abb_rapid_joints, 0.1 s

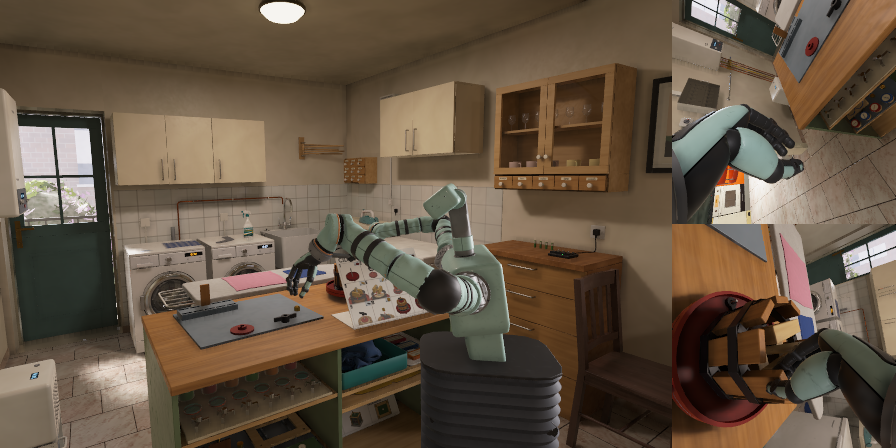R joints 49 113 -46 102 92 -69 50, 460 -583 1035, -11 -34 -93, 96 -29 -1, 7, tips 12 29 105, 17 49 106, 4 49 105. L joints 81 100 -43 106 119 -85 18, 502 378 1170, 20 30 -93, -84 54 -1, 15, tips 13 -26 105, 17 -54 105, 4 -53 105. Torso joints 217. Base. Camera 197 1351 1474, 20 -97 -12, -98 -20 -1
T_ROB_R: MoveAbsJ [49.1,112.7,-45.7,101.9,91.9,-68.6,50.1], vmax, fine, tool0;
T_ROB_R: g_MoveTo 7.1;
T_ROB_R: Set_thumb [12.4,29.4,104.9];
T_ROB_R: Set_index [16.9,49.0,106.0];
T_ROB_R: Set_middle [3.5,49.3,105.5];
T_ROB_L: MoveAbsJ [81.1,99.8,-43.1,106.4,119.1,-85.2,18.4], vmax, fine, tool0;
T_ROB_L: g_MoveTo 15.0;
T_ROB_L: Set_thumb [13.0,-25.7,104.6];
T_ROB_L: Set_index [17.4,-53.6,105.3];
T_ROB_L: Set_middle [3.6,-53.0,104.8];
Set_torso [216.7];
Set_base [0.0,0.0,0.0];

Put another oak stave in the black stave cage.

T_ROB_R: MoveAbsJ [48.1,112.5,-46.4,102.4,90.0,-66.9,51.1], vmax, fine, tool0;
T_ROB_R: g_MoveTo 0.0;
T_ROB_R: Set_thumb [13.0,43.2,100.0];
T_ROB_R: Set_index [17.5,38.8,102.0];
T_ROB_R: Set_middle [3.5,45.4,103.5];
T_ROB_L: g_MoveTo 14.9;
T_ROB_L: Set_thumb [13.1,-25.0,103.8];
T_ROB_L: Set_middle [3.6,-52.8,104.8];
